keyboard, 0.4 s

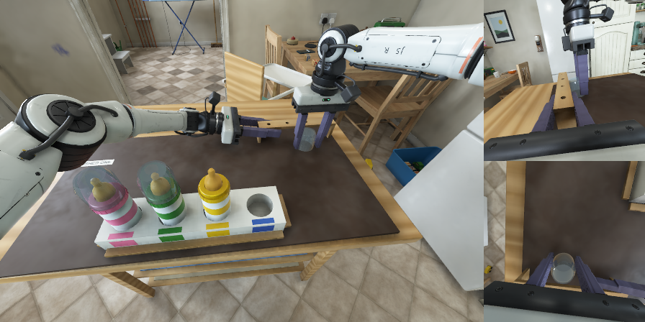R 195 366 430, 1 100 0, -100 1 -8, 54. L 103 352 482, 98 19 10, 11 0 -99, 36. Base. Head 0 46. Camera 1259, 0 72 70, 100 0 0

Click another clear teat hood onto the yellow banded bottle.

R> d3 s1 e1 z15 L> d1 x36
